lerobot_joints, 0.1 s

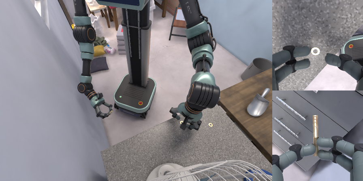R joints 21 -9 27 88 -51 -69, 524 59 734, 40 86 -32, 85 -21 49, 2, tips 0 -12 129, 12 7 130, -12 8 130. L joints 14 36 89 36 -103 75, 476 449 888, 0 0 -100, -24 -97 0, 23, tips 0 20 130, 12 -20 131, -12 -19 131. Torso joints 773. Camera 728 348 1455, -50 -23 -84, -36 93 -4
{"right_j1.pos": 21.5, "right_j2.pos": -8.9, "right_j3.pos": 27.0, "right_j4.pos": 87.6, "right_j5.pos": -51.4, "right_j6.pos": -68.9, "right_grip.pos": 1, "right_thumb_x.pos": 0.0, "right_thumb_y.pos": -11.6, "right_thumb_z.pos": 129.2, "right_index_x.pos": 11.5, "right_index_y.pos": 6.8, "right_index_z.pos": 130.2, "right_middle_x.pos": -11.5, "right_middle_y.pos": 7.6, "right_middle_z.pos": 129.9, "left_j1.pos": 13.8, "left_j2.pos": 36.2, "left_j3.pos": 88.7, "left_j4.pos": 36.2, "left_j5.pos": -102.7, "left_j6.pos": 75.2, "left_grip.pos": 18, "left_thumb_x.pos": 0.0, "left_thumb_y.pos": 20.4, "left_thumb_z.pos": 129.7, "left_index_x.pos": 11.5, "left_index_y.pos": -19.6, "left_index_z.pos": 131.2, "left_middle_x.pos": -11.5, "left_middle_y.pos": -19.1, "left_middle_z.pos": 130.9, "t1.pos": 772.6}

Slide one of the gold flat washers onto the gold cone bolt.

{"right_j1.pos": 21.4, "right_j2.pos": -8.9, "right_j3.pos": 27.1, "right_j4.pos": 87.5, "right_j5.pos": -51.4, "right_j6.pos": -68.7, "right_grip.pos": 0, "right_thumb_x.pos": 0.0, "right_thumb_y.pos": -3.7, "right_thumb_z.pos": 123.9, "right_index_x.pos": 11.5, "right_index_y.pos": 0.4, "right_index_z.pos": 126.2, "right_middle_x.pos": -11.5, "right_middle_y.pos": -0.4, "right_middle_z.pos": 125.0, "left_j1.pos": 13.6, "left_j2.pos": 36.0, "left_j3.pos": 87.7, "left_j4.pos": 35.9, "left_j5.pos": -101.7, "left_j6.pos": 74.6, "left_grip.pos": 18, "left_thumb_x.pos": 0.0, "left_thumb_y.pos": 19.9, "left_thumb_z.pos": 129.7, "left_index_x.pos": 11.5, "left_index_y.pos": -19.7, "left_index_z.pos": 131.1, "left_middle_x.pos": -11.5, "left_middle_y.pos": -19.2, "left_middle_z.pos": 130.8, "t1.pos": 772.6}
